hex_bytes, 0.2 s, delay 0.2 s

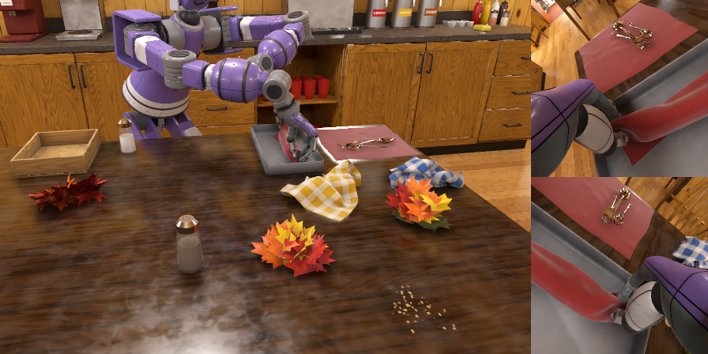R 92 475 1114, -19 98 -4, 97 19 18, 0, tips 16 44 122, 20 58 125, 4 56 125, -12 52 121. L 58 467 1346, -13 99 -3, -97 -14 -18, 0, tips 16 -43 122, 21 -59 126, 4 -56 124, -12 -52 122. Base. Camera 1258, 0 44 90, 100 0 0

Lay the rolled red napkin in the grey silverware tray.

7FB82A8067C88007FEFFF8008008008008008008008008008008008008017E682B8177FB7FFFFF800800800800800800800800800800800800800800800
